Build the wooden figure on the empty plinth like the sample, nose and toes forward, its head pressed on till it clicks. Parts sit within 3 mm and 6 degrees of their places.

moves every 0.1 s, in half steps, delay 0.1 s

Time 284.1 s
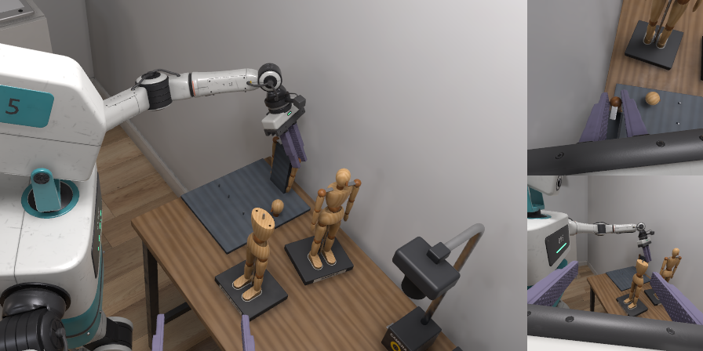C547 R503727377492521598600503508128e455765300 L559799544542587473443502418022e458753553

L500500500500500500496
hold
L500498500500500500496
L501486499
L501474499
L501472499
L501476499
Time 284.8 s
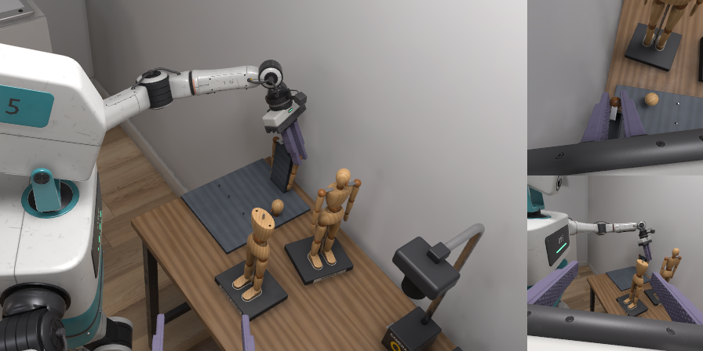C547 R503727377492521598600503508128e455765300 L559796544542587473443502418018e458752552

L501486499
hold
hold
L499482493
L496464484
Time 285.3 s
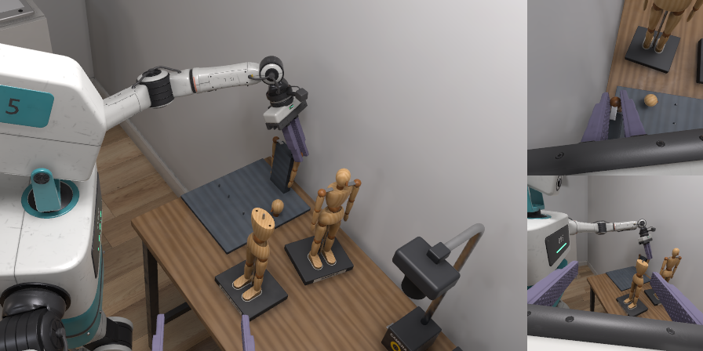C547 R503727377492521598600503508128e455765300 L560793543542587473443502418018e459751552

L494452459500500497500e494480508
L490452432
L485452409497502500500
L484452394497502500500
L482452387497502500500
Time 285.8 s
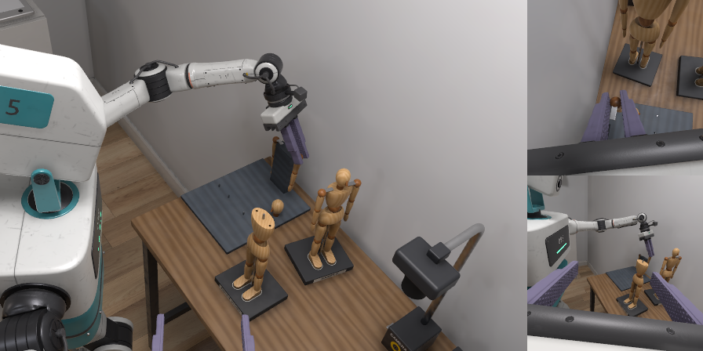C547 R503727377492521598600503508128e455765300 L557780527543586472443502418018e457747554

L482450387496502499500
L484450388
L482452389
L482452389499502499500
L484452388497502497500
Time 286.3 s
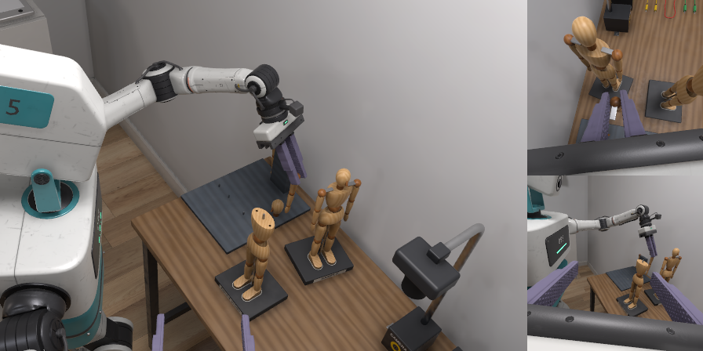C547 R503727378492521598600503508128e455765300 L553768499544585471442501418018e463743549

L482452387
L481452388496500499500
L478456391
L475464396
L472478413499502499500
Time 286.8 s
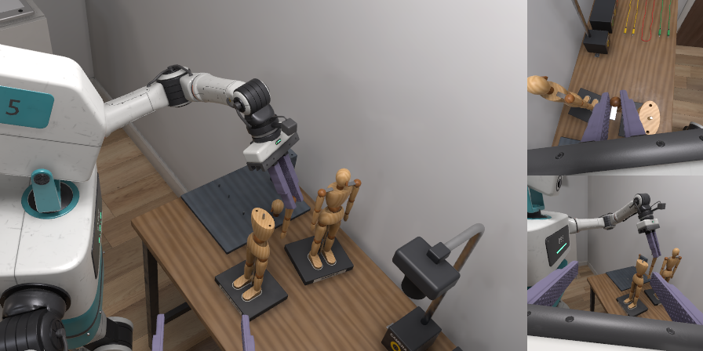C547 R503727377492521598600503508128e455765300 L547754466545584469442501418018e474736538

L473492434
L480514461
L489532480497500500500
L496536493
L499530499
